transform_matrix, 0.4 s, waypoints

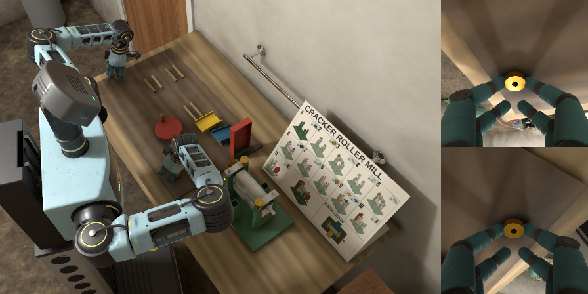R 279 115 849, -24 24 -94, -71 -70 0, 22, tips 19 -19 130, 19 19 130, -19 13 129, -19 -13 129. L 143 617 850, -34 -1 -94, 3 -100 0, 21, tips 18 20 130, 19 -18 130, -19 -13 128, -19 12 129. Base. Camera 244 -688 2119, 15 55 -82, 96 -26 -1
right matrix: 0.658 -0.715 -0.237 0.279 -0.673 -0.699 0.241 0.115 -0.338 0.001 -0.941 0.849; gripper: 0.022; thumb: 0.019 -0.019 0.130; index: 0.019 0.019 0.130; middle: -0.019 0.013 0.129; ring: -0.019 -0.013 0.129
left matrix: 0.939 0.025 -0.343 0.143 0.023 -1.000 -0.011 0.617 -0.343 0.002 -0.939 0.850; gripper: 0.021; thumb: 0.018 0.020 0.130; index: 0.019 -0.018 0.130; middle: -0.019 -0.013 0.128; ring: -0.019 0.012 0.129
base: 0.000 0.000 0.000

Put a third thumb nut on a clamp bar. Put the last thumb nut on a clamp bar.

right matrix: 0.593 -0.777 -0.211 0.298 -0.733 -0.630 0.256 0.083 -0.332 0.003 -0.943 0.915; gripper: 0.007; thumb: 0.019 -0.015 0.130; index: 0.019 0.013 0.129; middle: -0.019 0.012 0.129; ring: -0.019 -0.012 0.129
left matrix: 0.939 0.025 -0.343 0.143 0.023 -1.000 -0.011 0.617 -0.343 0.002 -0.939 0.892; gripper: 0.006; thumb: 0.018 0.015 0.130; index: 0.019 -0.010 0.128; middle: -0.019 -0.011 0.128; ring: -0.019 0.011 0.128
